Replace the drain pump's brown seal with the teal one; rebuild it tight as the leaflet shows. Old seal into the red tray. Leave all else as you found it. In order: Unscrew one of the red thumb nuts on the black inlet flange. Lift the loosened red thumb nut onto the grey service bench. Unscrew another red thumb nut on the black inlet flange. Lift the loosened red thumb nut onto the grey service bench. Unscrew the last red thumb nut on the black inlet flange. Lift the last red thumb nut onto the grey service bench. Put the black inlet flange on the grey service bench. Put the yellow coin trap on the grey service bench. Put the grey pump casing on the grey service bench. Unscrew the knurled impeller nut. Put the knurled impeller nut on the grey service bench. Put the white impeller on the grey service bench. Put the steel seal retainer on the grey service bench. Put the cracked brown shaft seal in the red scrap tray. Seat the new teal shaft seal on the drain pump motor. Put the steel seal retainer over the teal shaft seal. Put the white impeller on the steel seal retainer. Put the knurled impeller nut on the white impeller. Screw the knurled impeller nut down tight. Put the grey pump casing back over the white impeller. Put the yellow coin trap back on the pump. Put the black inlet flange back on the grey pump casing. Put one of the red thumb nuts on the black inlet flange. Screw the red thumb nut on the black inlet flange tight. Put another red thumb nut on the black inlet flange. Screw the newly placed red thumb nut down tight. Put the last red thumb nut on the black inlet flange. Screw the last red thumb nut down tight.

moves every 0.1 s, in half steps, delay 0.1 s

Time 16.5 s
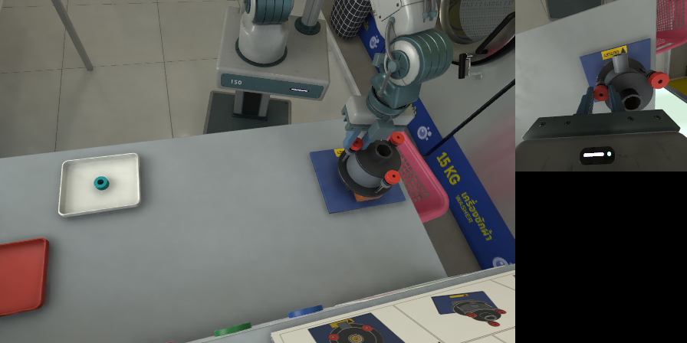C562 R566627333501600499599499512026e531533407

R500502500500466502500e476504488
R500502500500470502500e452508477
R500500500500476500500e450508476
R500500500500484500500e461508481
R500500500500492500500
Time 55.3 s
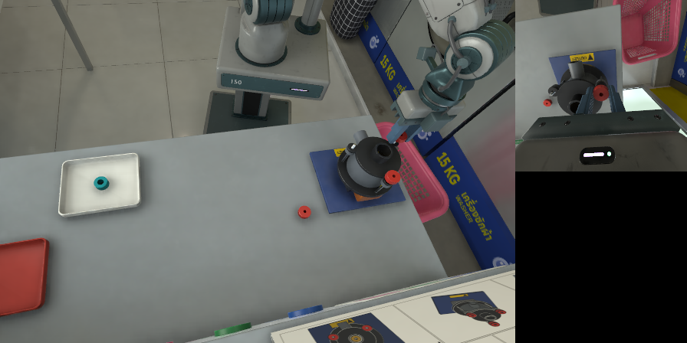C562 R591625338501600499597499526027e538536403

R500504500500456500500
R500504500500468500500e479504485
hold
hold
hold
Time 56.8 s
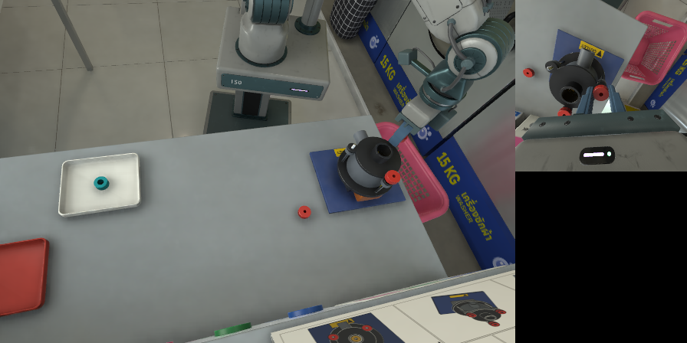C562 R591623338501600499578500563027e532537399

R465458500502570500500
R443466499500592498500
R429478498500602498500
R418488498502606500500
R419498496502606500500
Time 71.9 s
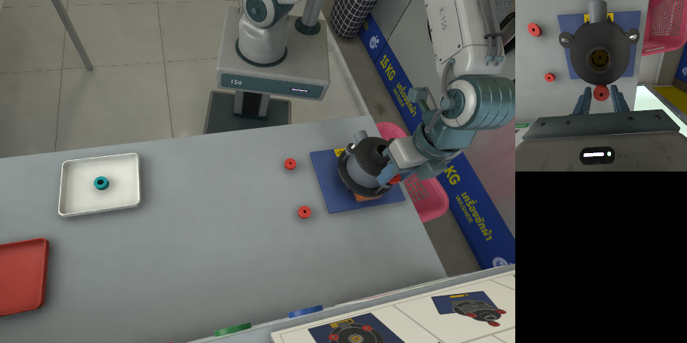C562 R583627315500600499597500524036e570551401

R498500500500500500464
hold
hold
hold
R498500500500492500500
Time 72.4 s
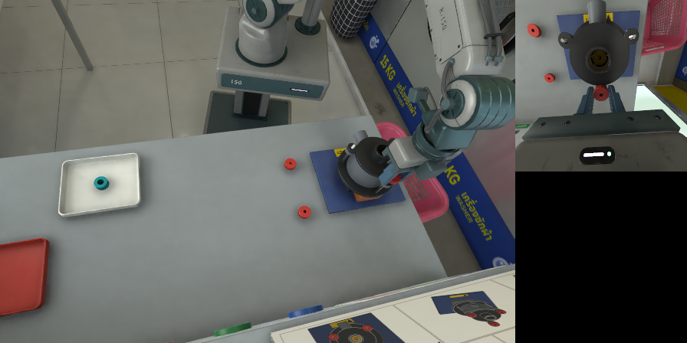C562 R583627315500600499597500524026e570551401

R498500500500454500500
R498500500500412500500
R498500500500390500500
R500500500500386500500
R500500500500386500500
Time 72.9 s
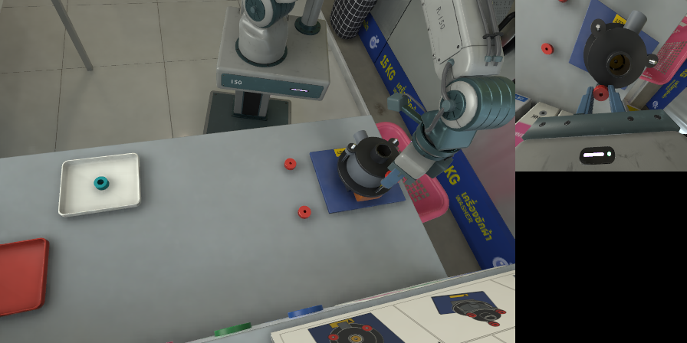C562 R583627315501600500555500583026e564548399

R500500500500386500500
R500500500498386500500
R500500500498386500500
R498500500498386500500
R498500500498386500500
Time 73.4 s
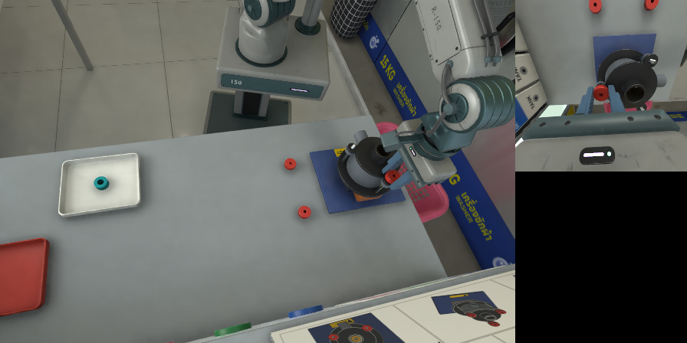C562 R583627315501600500466500594026e559547397

R498500500498386500500
R500500500498386500500e482494496
R500500500498386500500
R500500500498386500500
R500500500498386500500
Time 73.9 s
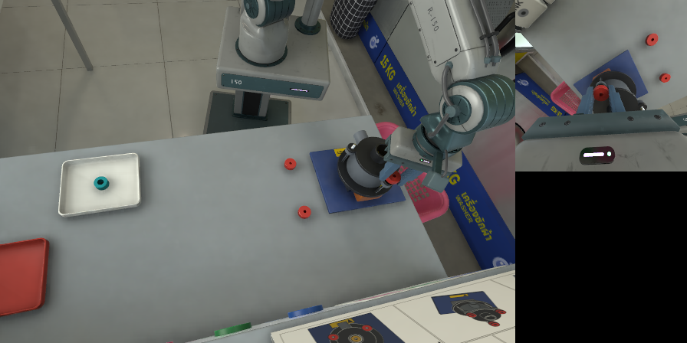C562 R583627315500600500402500517026e553545394

R500500500498386500500
R500500500498386500500
R500500500498386500500
R498500500498386500500
R498500500500384500500
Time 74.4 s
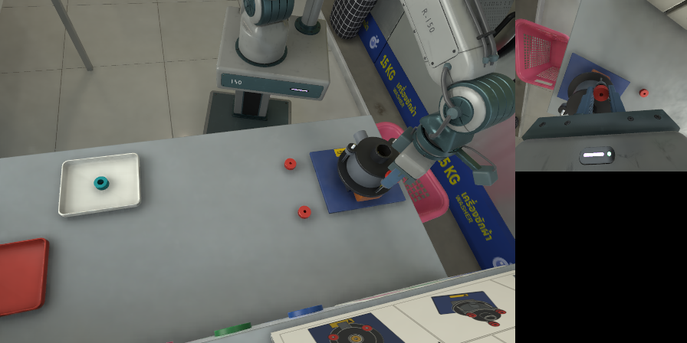C562 R583627315501600500435500424026e547545392

R498500500500384502500
R500500500498386502500
R500500500498388500500
R500500500498386500500
R500500500498386500500e485502494
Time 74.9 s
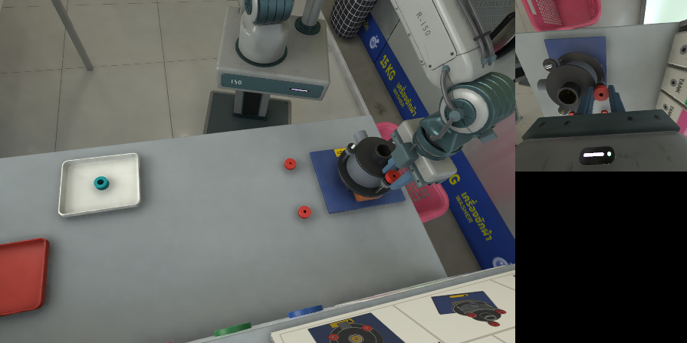C562 R583627315501600500544500410026e540545388

R500500500498386502500
R500500500498386500500
R500500500498386500500
R500500500498386500500
R500498500498388500500
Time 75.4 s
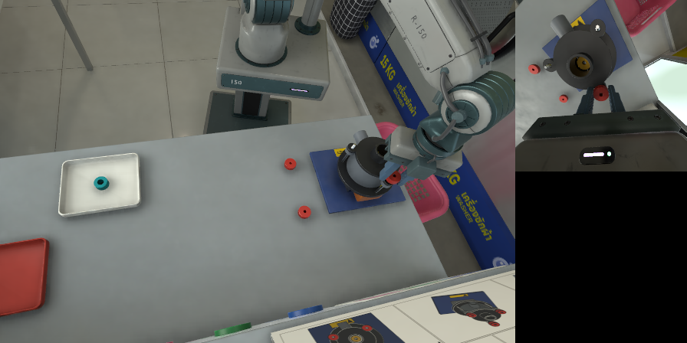C562 R583627315500600500598500482026e536546386

R500498500498402500500
R500498500498422500500
R500498500500450500500
R500500500500474500500
hold
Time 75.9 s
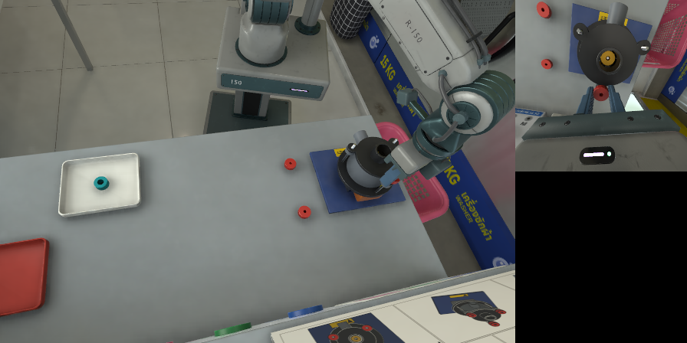C562 R583627315501600500587500550026e531548383

hold
R500500500498500500510
R500500500498500500509
R500500500500500500500
hold
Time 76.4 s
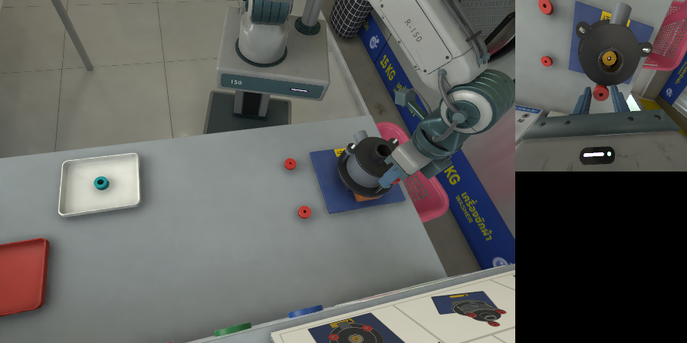C562 R583627315501600499586500552035e531547384

R500500500500508500500
R500498500500546500500
R500498500500588500500
R500500500500610500500
R500500502500614498500
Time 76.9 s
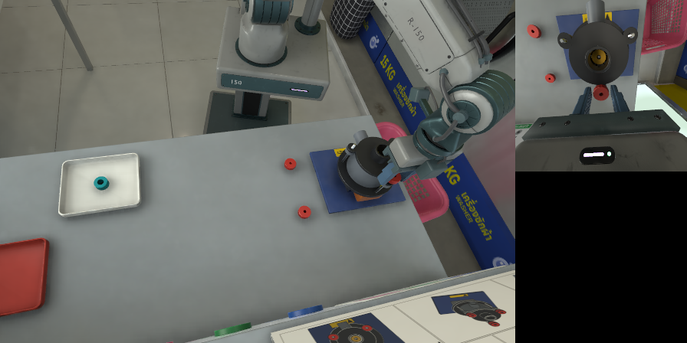C562 R583627315500600499599500512035e533547385

R500500500500614498500
R500500500500614500500
R500500500500614500500
R498500500500614500500
R498500500500614498500
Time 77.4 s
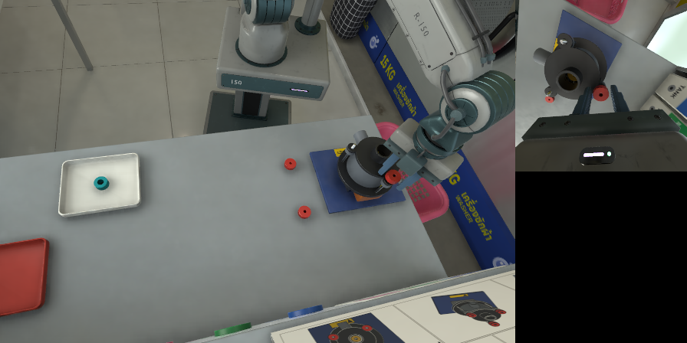C562 R583627315501600499560499420035e539545388

R500500500500614498500
R500500502500614500500
R500500500502614500500e528498513
R500500500500614498500
R500500500500614498500
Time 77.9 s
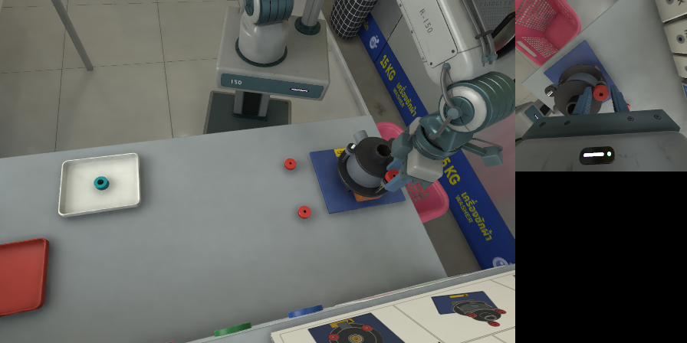C562 R583627315500600499460500408035e545545391

R498500502500614500500
R500500500502614500500
R500500500500614500500
R500500500500614500500
R500500500500614498500
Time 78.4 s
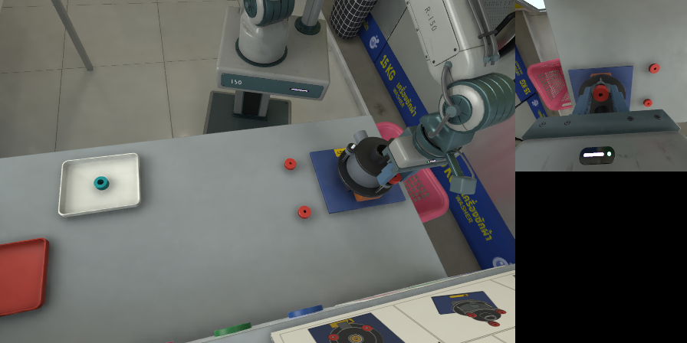C562 R583627315500600499401500488035e550545393

R500500500500614498500
R498500500500614500500
R500500502500614500500
R500500500500614498500
R500500500500614498500e528508511
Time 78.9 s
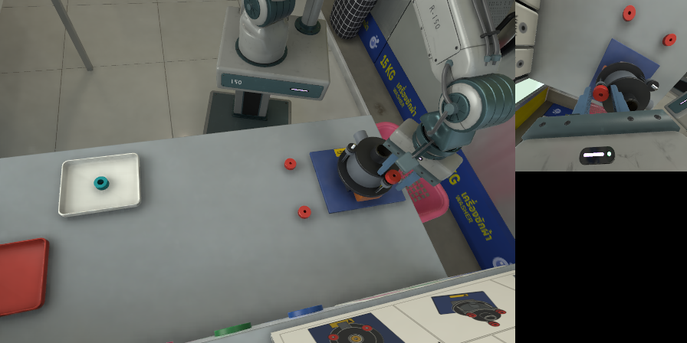C562 R583627315501600499449501586035e557546396

R500500500500612500500
R502500500500612500500
R498500500500614500500
R498500500500614500500
R500500500500614500500
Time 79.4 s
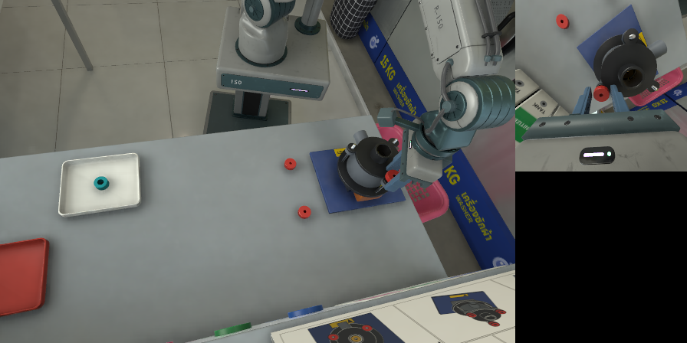C562 R583627315500600499539500592035e563548398

R500500500500612500500
R500500500500596500500
R500500500500576500500
R500500502500550500500
R498500500500526500500
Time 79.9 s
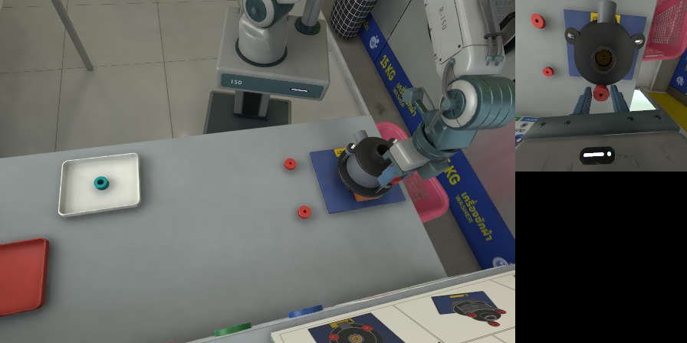C562 R583627315500600499595500531035e569550400

R500500500500510500500
hold
hold
R500500500500500500465
hold
hold
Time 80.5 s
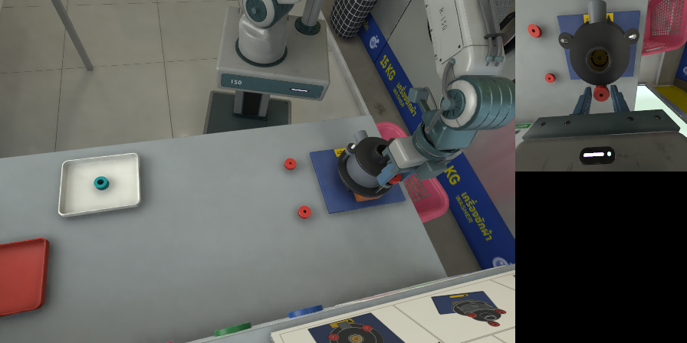C562 R583627315500600499597500523035e570551400

hold
R498498500
R498494500
R498488500500492500500
R498488500500452500500
R498488500500410500500
R498488500500390500500
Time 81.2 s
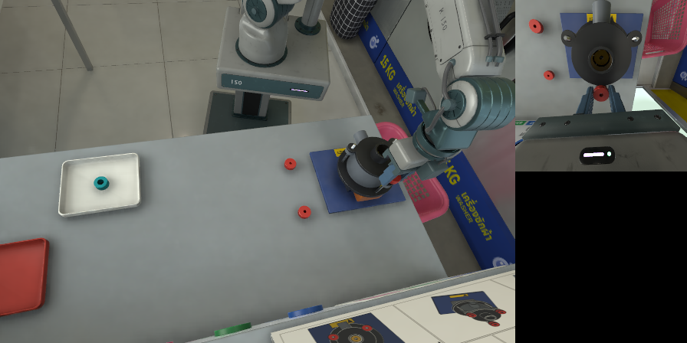C562 R583627315500600500589500545027e567549400

R498488500500388500500
R500486500500386500500
R500486500500386500500e479490495
R500486500500386500500e479492495
R500486500500386500500e475492494
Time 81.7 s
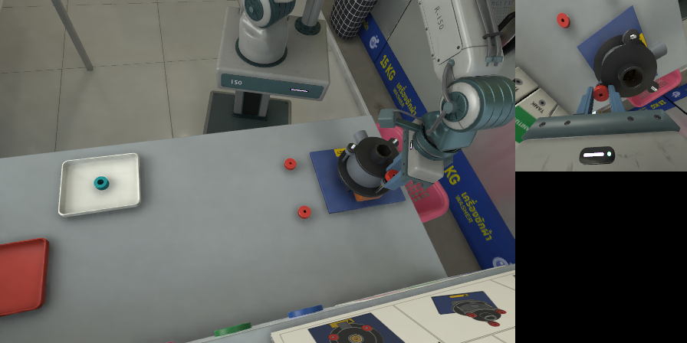C562 R583627315500600500517500599027e562547398

R500486500500386500500e473492494
R500486500500386500500e475492494
R500486500500386500500e475492494
R500486500500386500500e477494495
R500486500500386500500
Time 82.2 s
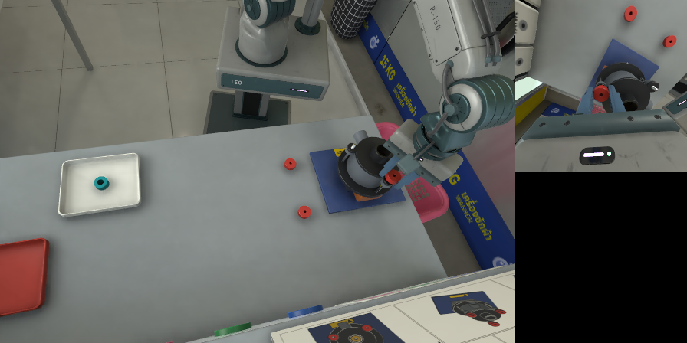C562 R583627315500600500423500564027e556546396

R500486500500384500500
R500486500498384500500
R500486500498386500500
R500486500500386500500
R500486500500386500500
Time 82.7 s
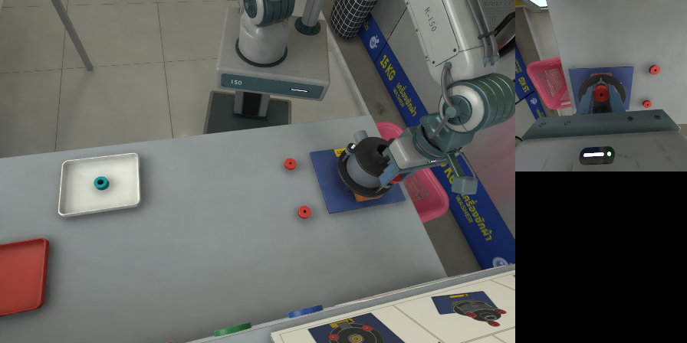C562 R583627315500600500406500466027e550545393

R500486500498386500500
R500486500498386500500
R500486500498386500500
R500486500498386500500
R500486500498386500500
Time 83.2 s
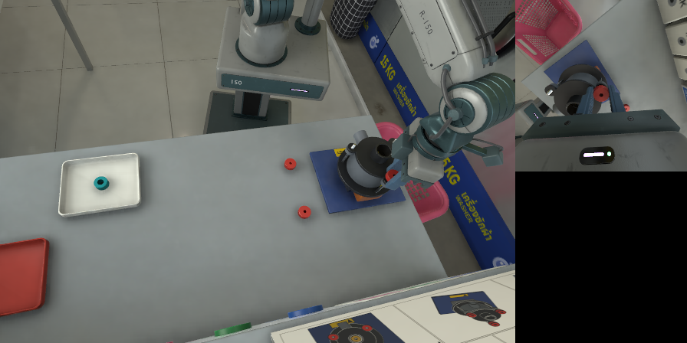C562 R583627315500600500483500402027e544545390

R500486500498386500500
R500486500498386500500
R500486500498386500500e484500496
R500486500498386500500
R500486500498386500500
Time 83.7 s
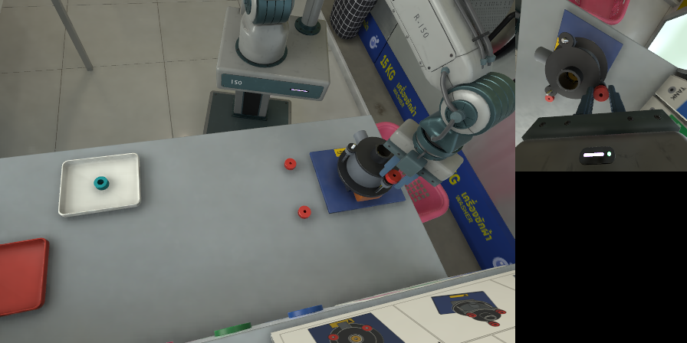C562 R583627315500600500583500444027e538546387

R500486500498386500500
R500492500498388500500
R500506500500402502500
R500504502500424502500
R500504502502456500500
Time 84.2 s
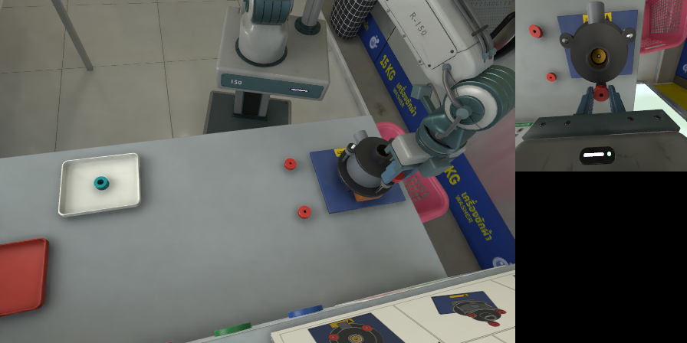C562 R583625314500600499596500529027e533546385

hold
hold
hold
hold
hold
R500498500500494500500
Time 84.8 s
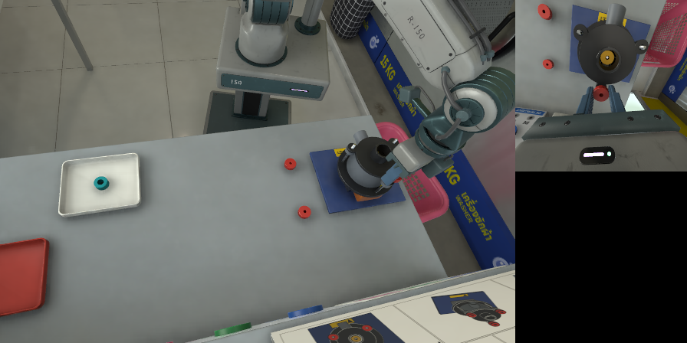C562 R583626315500600500588500547027e532547384

R500498500500488500500
R498500500
hold
hold
hold
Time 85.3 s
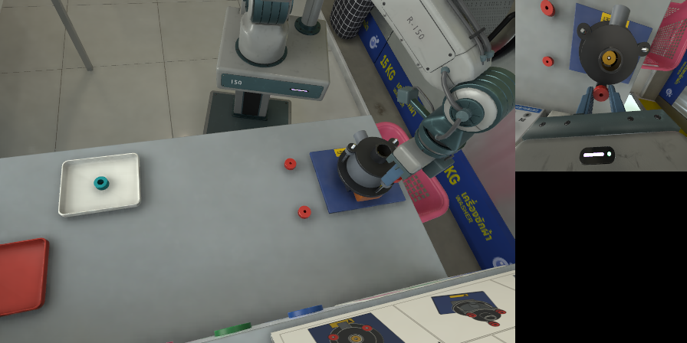C562 R583626315500600500586500552027e532547384

R500484500
R498468502498506500500
R483462502500534500500
R464466504500566500500
R449474507500588500500
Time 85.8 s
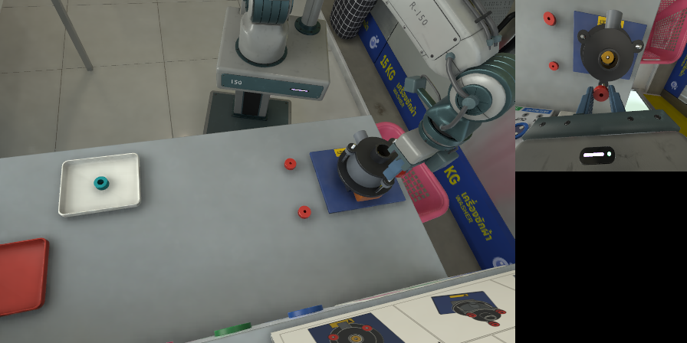C562 R579619315501600499596500529027e531544388

R436482510500598500500
R432494511500600500500
R430502509500602498500
R432510509502602498500
R434518510502602500500
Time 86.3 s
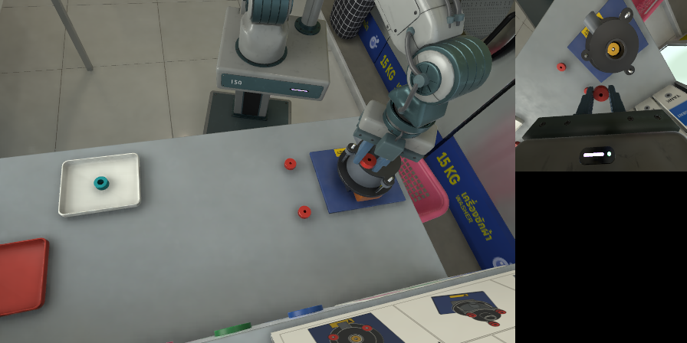C562 R564617317501600499586499449027e528539395

R438530510502602500500
R442536509500602500500
R447546506500604500500
R454552506500604500500
R464558506500602500500
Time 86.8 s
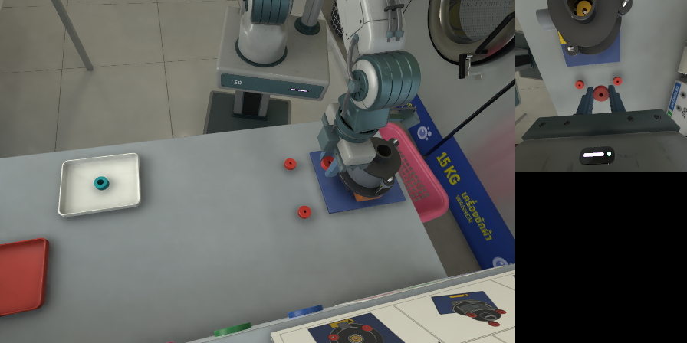C562 R548627319501600500509500400027e527537399

R470560505500602500500
R477566503500602500500
R481568502500602500500
R487566501500600500500
R491562502500594500500
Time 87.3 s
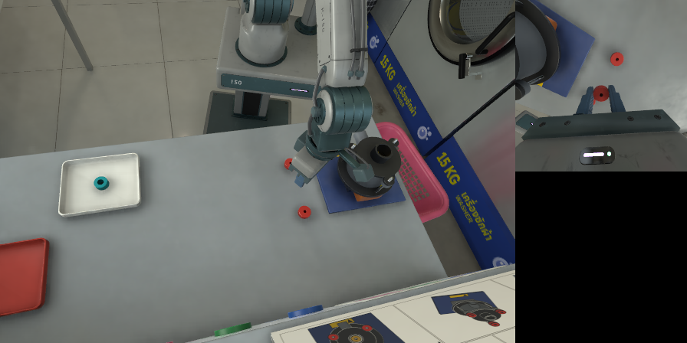C562 R541646320500600500420500441027e530540394

R496552501500576500500
R498540502500556498500
R500532500500530498500
R500528500500510500500
R500516500
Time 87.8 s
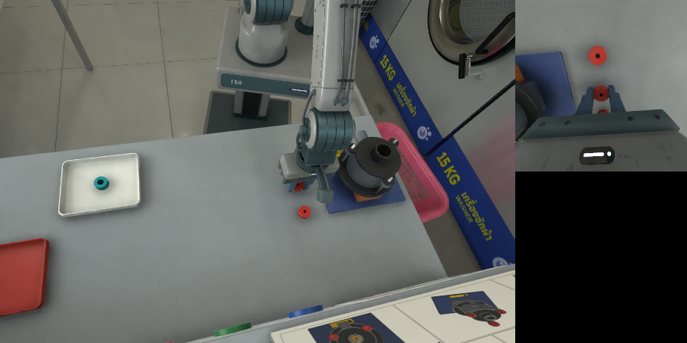C562 R541657320501600500402500480027e534543390

hold
hold
R500502500
hold
R498502500
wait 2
R500502500
R500502500500500500513
hold
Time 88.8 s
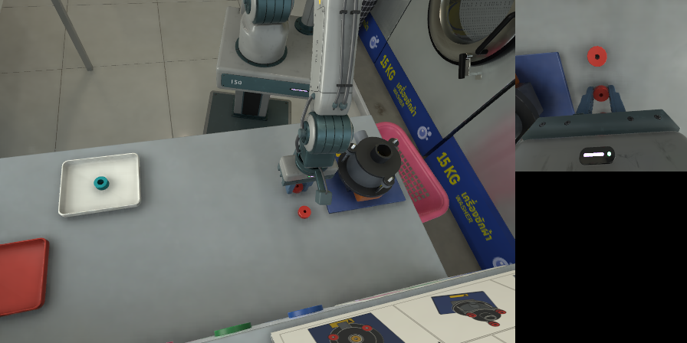C562 R541658320500600500402500480027e534544389

hold
hold
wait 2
R500476500
R500448500
R502418500
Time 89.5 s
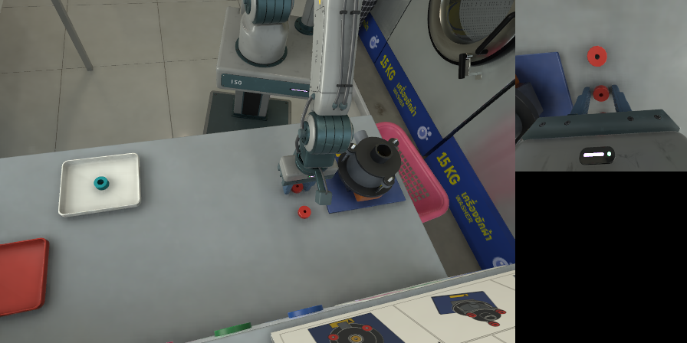C562 R541656320500600500402500480040e534543390

R508402502
R519394504
R535396508500502500512
R555406512
R572420516
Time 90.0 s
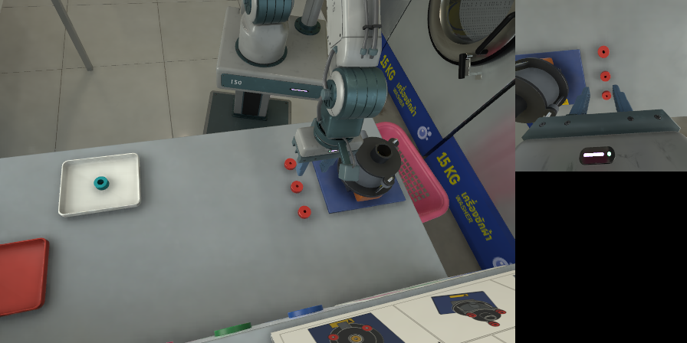C562 R545631321501600499402500480052e533536401

R590444519
R602466521
R604490522
R596506520
R575514515
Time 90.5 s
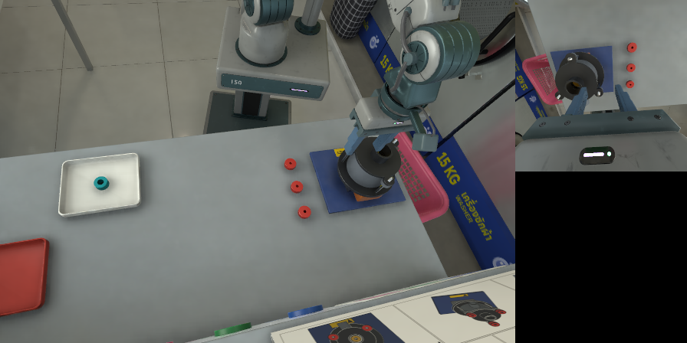C562 R571618327500600500402500480052e540536406

R549512511
R523508505
hold
hold
hold
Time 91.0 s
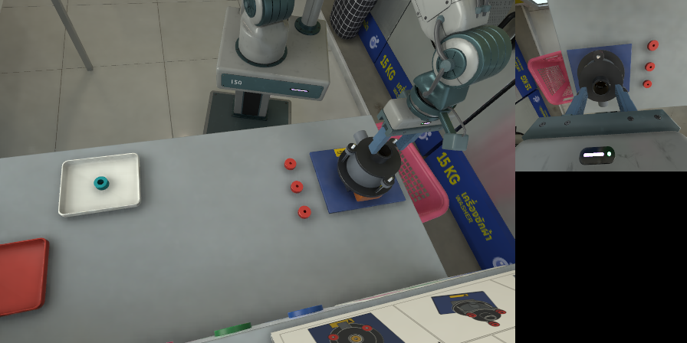C562 R580621329500600500402500480052e542537405

hold
R500514500
R500526498
R500532498
R500528500
R500516502e509502498
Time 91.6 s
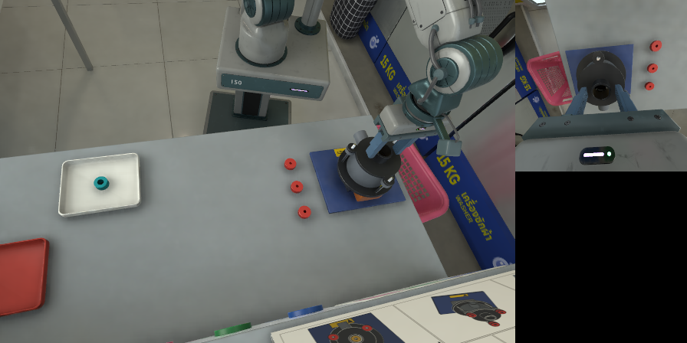C562 R580625328501600500402500480052e543537404

R500506500
R500500500500498500500
R498500500500500500460
R498500500500500500460
R500500500500500500462
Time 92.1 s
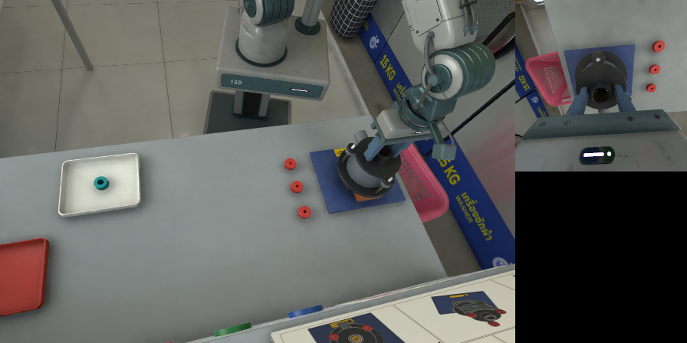C562 R580627329501600500402500480037e544538403

hold
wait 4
R500490500
R500478500
R500466500
R496460501
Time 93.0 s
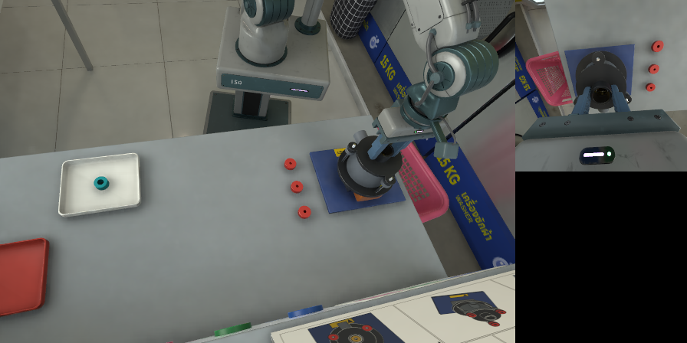C562 R580624329501600500402500480037e543537404

R480450499
R459446499
R427462498
R402486498
R390506497
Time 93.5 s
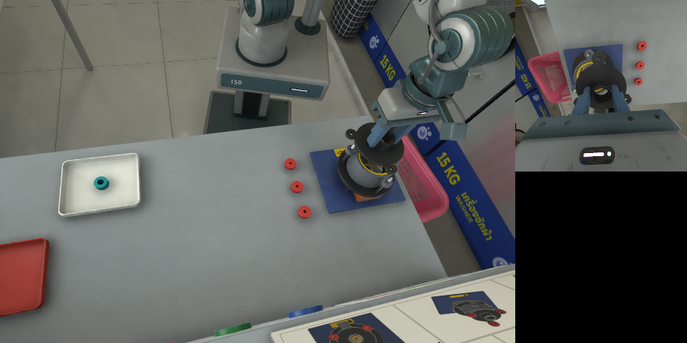C562 R572614328501600499402501480037e539534408

R390518497
R392528498
R390532497
R392536498
R394540496
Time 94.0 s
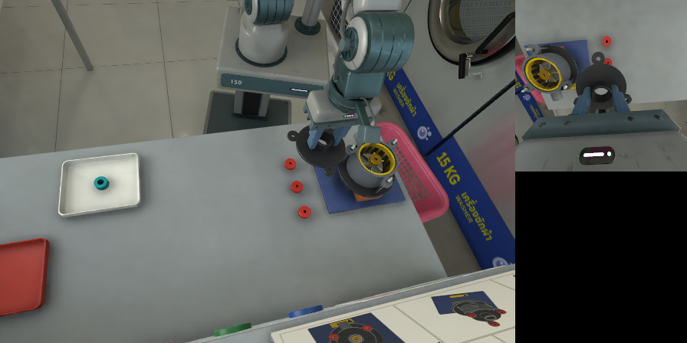C562 R540620328501600500402501480037e529532410

R396542497
R396544497
R398548499
R400550498500500500500
R400554498
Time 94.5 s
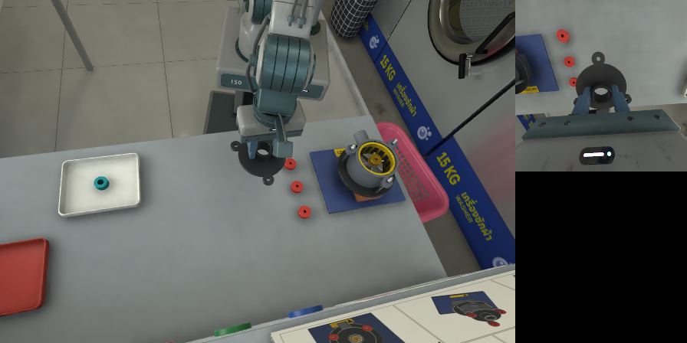C562 R515630327501600500402501480037e524533406

R400556498
R406558497
R416560497
R437556498
R459550499
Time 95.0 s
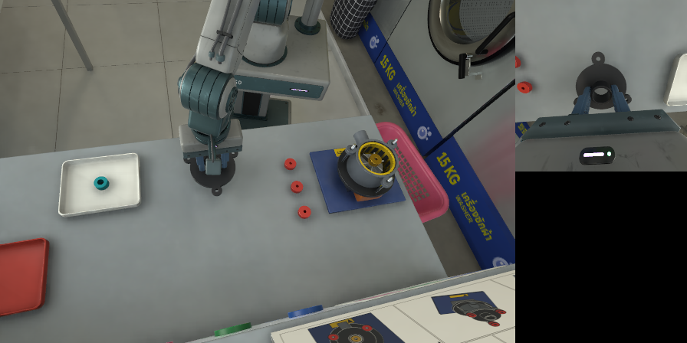C562 R488647326501600500402501480037e514540394

R482540500
R494532501
hold
R500504500
hold
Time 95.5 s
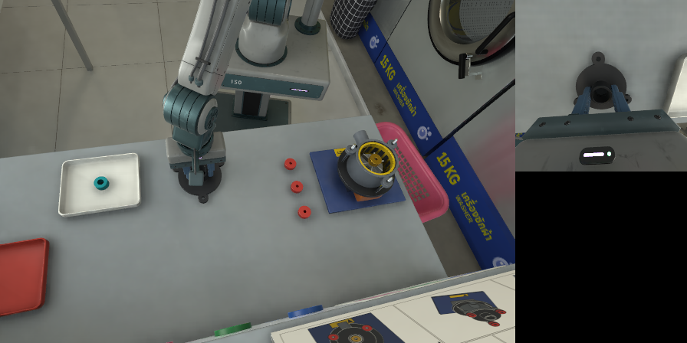C562 R484655326501600500402501480037e512543390

hold
R500504500500500500515
hold
hold
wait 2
R500498500
